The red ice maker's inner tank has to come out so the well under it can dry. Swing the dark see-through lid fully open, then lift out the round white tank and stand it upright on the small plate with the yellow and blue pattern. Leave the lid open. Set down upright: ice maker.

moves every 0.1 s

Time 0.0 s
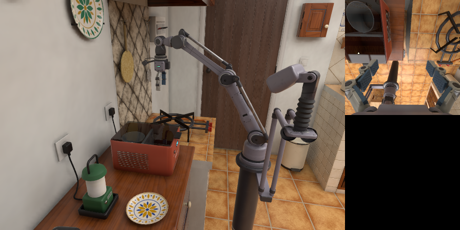C523 R486585540500600500520500598106

R500500500500500500495
R503502495500500502500
R509506487501500504485
R515511478502500507500
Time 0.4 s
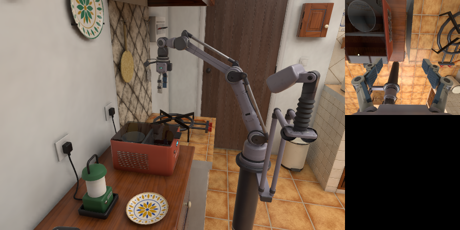C523 R488586538497600501520500598092

R519515472502500509500
R523517467502500510490
R526519464502500511500
R526520462502500512489
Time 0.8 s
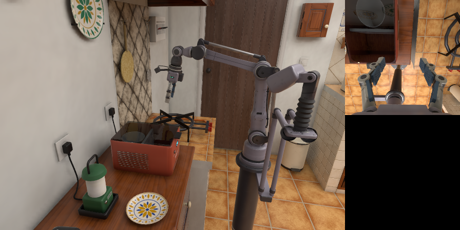C523 R499595522480598504520500598078

R526519462502500512500
R526519462502500511489
R526519463502500511500
R527520462502500512489
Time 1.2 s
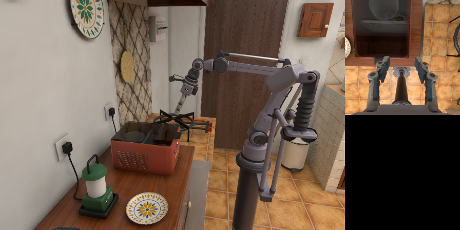C523 R510604505462592508520500598057

R526520463502500512500
R525523464502500512489
R523527466502500513500
R518533471503499515491
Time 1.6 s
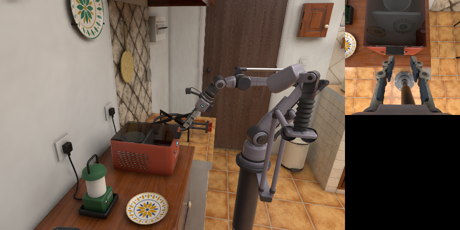C523 R521615490445582512520500598035

R512537478503499515500
R507536485502500514497
R502528492501500510500
R500518497501500506500
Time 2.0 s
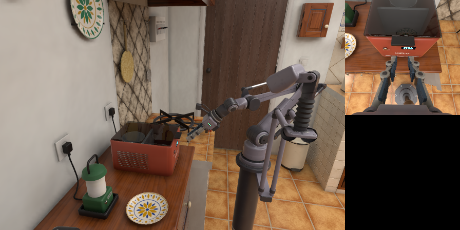C523 R523628485431571514520500598026

hold
R500502500
hold
hold
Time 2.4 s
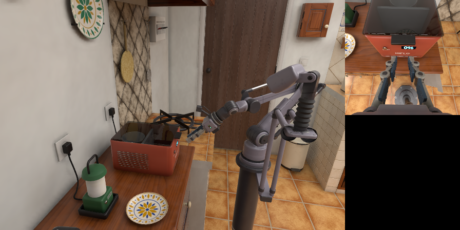C523 R523630484429569515520500598026

R492505502
R483509504
R480508505
R482503505
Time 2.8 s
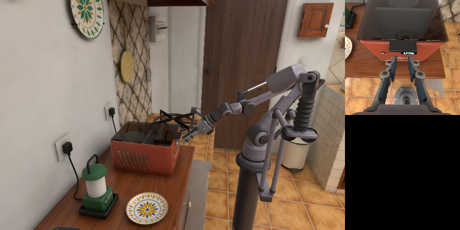C523 R516633486429569514520500598026

R488494503
R495484501
R498472500
R497462500
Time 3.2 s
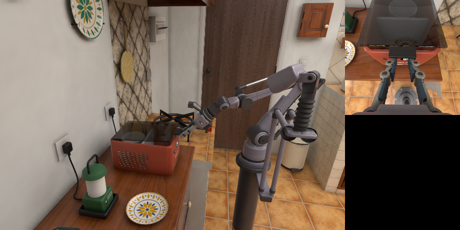C523 R514624487430570515520500598026

R493453501
R489448502
R484445504
R480447504
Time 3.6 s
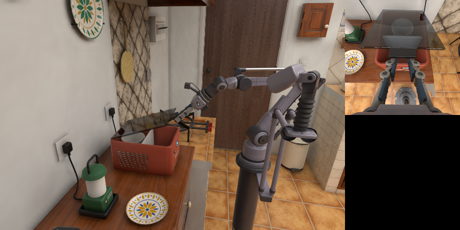C523 R510605487430570514520500598026

R476449505
R473451506
R469453507500500503500
R466455507501500505500
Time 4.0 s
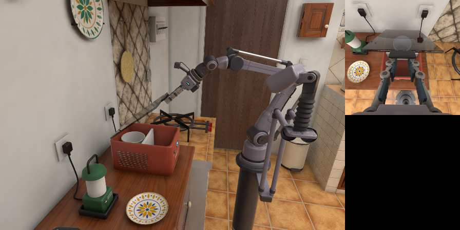C523 R496581490428568514520500598026

R463459508501500505500
R460462508501500505500
R457467509501500506500
R454470509502500506500
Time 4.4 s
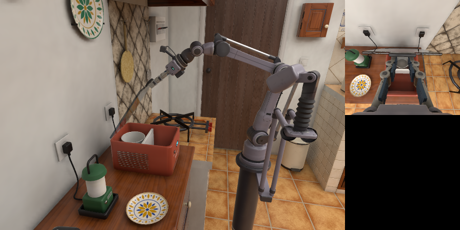C523 R479565494424563515520500598026

R451474510502500506500
R450478511501500506500
R452483511501500505500
R455487509501500505500
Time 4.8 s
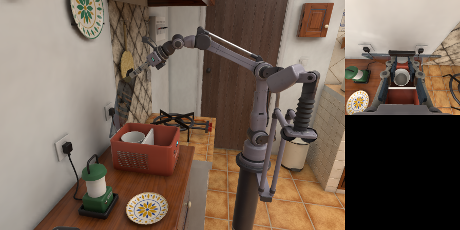C523 R460556498420558516520500598026

R464492507501500504500
R474496506500500503500
R482498504500500502500
R487499502
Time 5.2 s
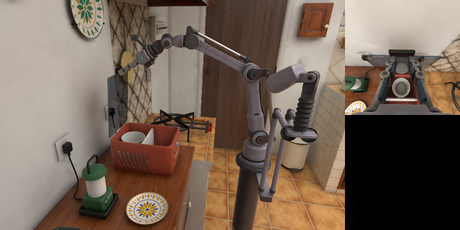C523 R446554500418554517520500598026

R489499502501500502500
R490500502
R494500501
hold
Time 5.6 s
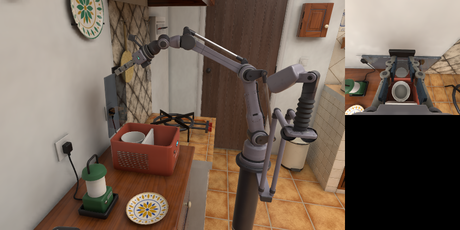C523 R443553501417553517520500598026

R500500500
hold
R501502500
R506510497499500498500
R512521493499500496500
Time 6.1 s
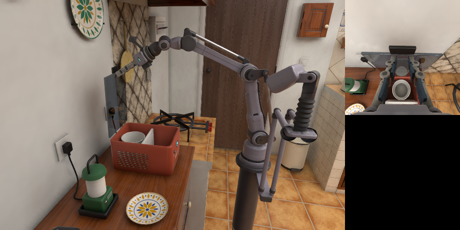C523 R445557500418555517520500598026

R515534489499500493500
R515545487498500491500
R510551487497500489500
R505553488497500488500
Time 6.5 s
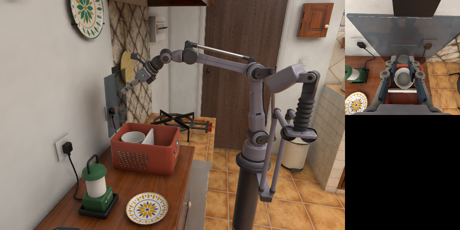C523 R450577495426566515520500598026

R501554489498500488500
R500555489498500488500
R499554489498500488500
R499554489497500489500
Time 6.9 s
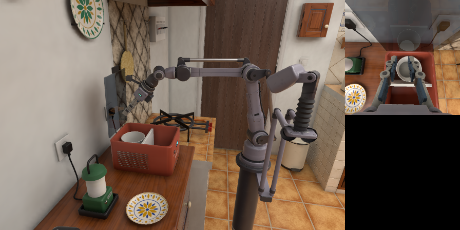C523 R450601490438578513520500598026

R499552489497500489500
R500549490498500489500
R500539491498500491500
R500527494499500494500
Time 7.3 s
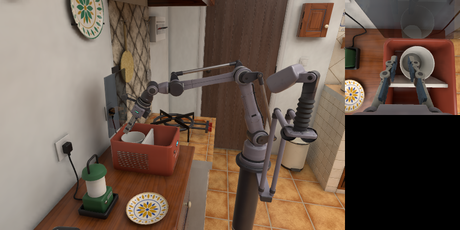C523 R450619486449585510520500598026

R500514497
hold
hold
hold
hold
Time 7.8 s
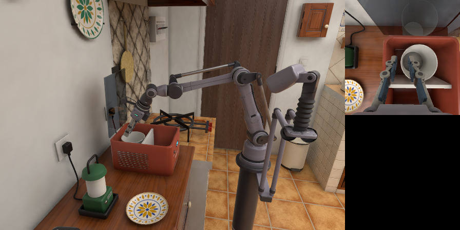C523 R450622485451586510520500598026

R500510500
R500521500
R500529500
R501531500
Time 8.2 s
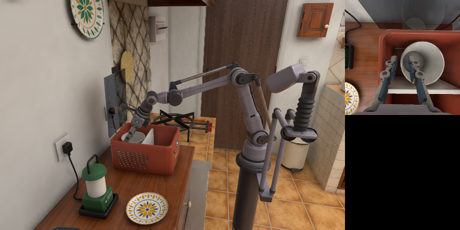C523 R450632485451586510520500598026

R501528500
R500521500
R500511500
hold
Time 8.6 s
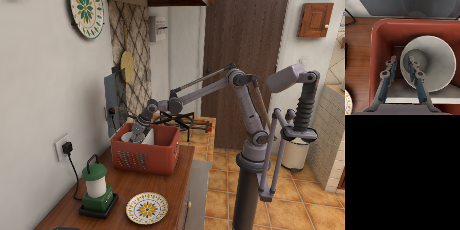C523 R450639485450586510520500598026

hold
R500500500499500499474
hold
R500500500500500500500
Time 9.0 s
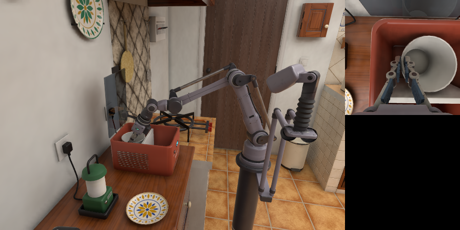C523 R450639485451587510520501598007

hold
hold
hold
R499489500
R499476500
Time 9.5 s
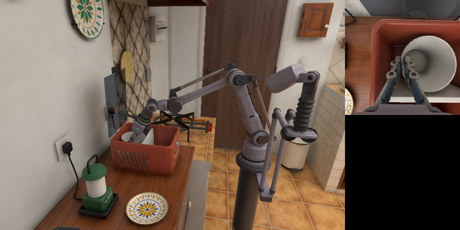C523 R450638485451587510520500598006

R500463500
R500453500
R500449500
R501449499
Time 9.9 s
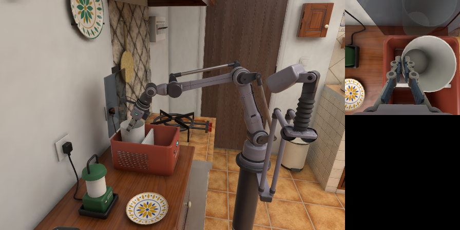C523 R450619485452587510520500598006

R502449494500499501500
R505452486500498501500
R509463473501496501500
R513475461501494500500
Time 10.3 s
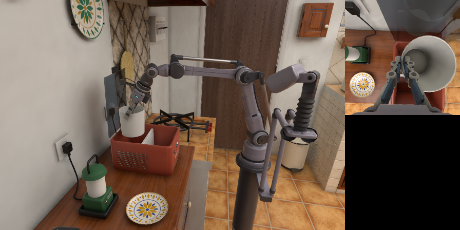C523 R452599479451587508517500599006

R516487453500493500500
R517496452500493500500
R518500450500493500500
R518500450500493500500
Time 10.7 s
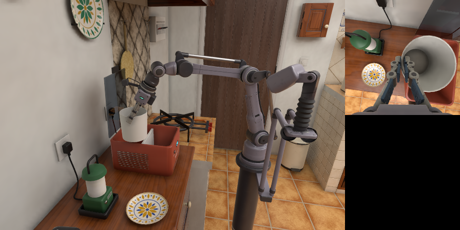C523 R459595461450587504508500600006

R518500450500493500500
R518500451500493500500
R518500450499493500500
R517500451500493500500
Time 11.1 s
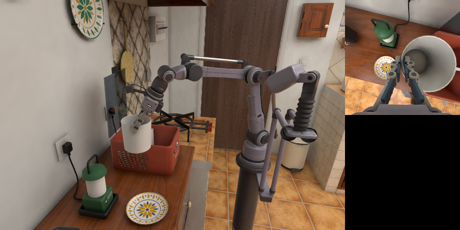C523 R468595436450587498496500600006

R518501450500493500500
R518502451500494500500
R517508452500494500500
R516516454500493500500
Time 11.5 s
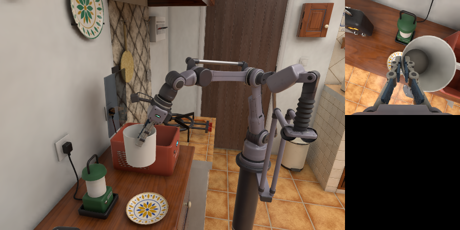C523 R475596417450586494488500599006

R514526460500494500500
R512535467499495500500
R509543477
R505548486500498499500
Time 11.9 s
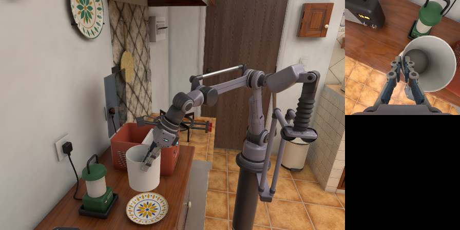C523 R480609401450586489480500598006

R502549493
R501546498
R501536500
R501524500
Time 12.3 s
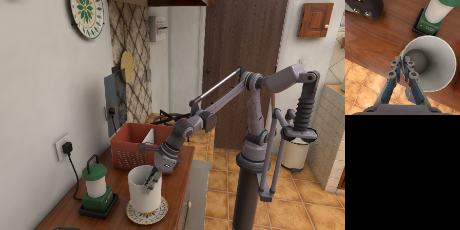C523 R481632398451586489479501598006

R500512500
hold
hold
hold
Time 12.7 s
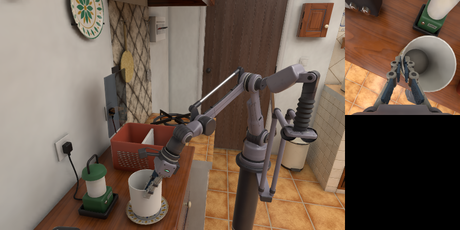C523 R481635398451587489479501598006

R501504502
R502508503
R501509503
R500508502
